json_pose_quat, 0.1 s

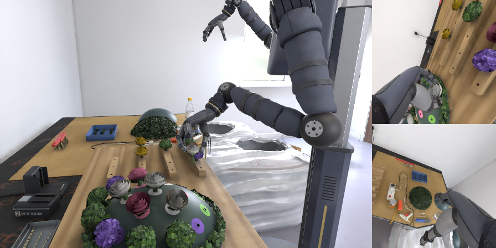R 456 -393 604, 0 0 -100, 100 0 0, 96, tips 15 -12 123, 21 106 124, 4 106 125, -13 107 122, -28 104 102. L 330 285 197, -10 45 -89, -96 -26 -3, 39, tips 15 -20 124, 24 -73 125, 6 -74 125, -10 -42 56, -22 -41 51. Base. Camera 71 1004 471, 36 -90 -24, -93 -37 1
{"right": {"position": [0.456, -0.393, 0.604], "rotation": [0.000, -0.707, -0.708, 0.000], "gripper": 0.096, "thumb": [0.015, -0.012, 0.123], "index": [0.021, 0.106, 0.124], "middle": [0.004, 0.106, 0.125], "ring": [-0.013, 0.107, 0.122], "little": [-0.028, 0.104, 0.102]}, "left": {"position": [0.330, 0.285, 0.197], "rotation": [0.153, -0.775, 0.587, 0.177], "gripper": 0.039, "thumb": [0.015, -0.020, 0.124], "index": [0.024, -0.073, 0.125], "middle": [0.006, -0.074, 0.125], "ring": [-0.010, -0.042, 0.056], "little": [-0.022, -0.041, 0.051]}, "base": [0.000, 0.000, 0.000]}

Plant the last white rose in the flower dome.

{"right": {"position": [0.456, -0.393, 0.603]}, "left": {"position": [0.332, 0.334, 0.213], "rotation": [0.186, -0.777, 0.564, 0.207], "gripper": 0.023, "thumb": [0.015, -0.031, 0.122], "index": [0.023, -0.068, 0.124], "middle": [0.006, -0.068, 0.124], "ring": [-0.011, -0.043, 0.055], "little": [-0.022, -0.042, 0.050]}}
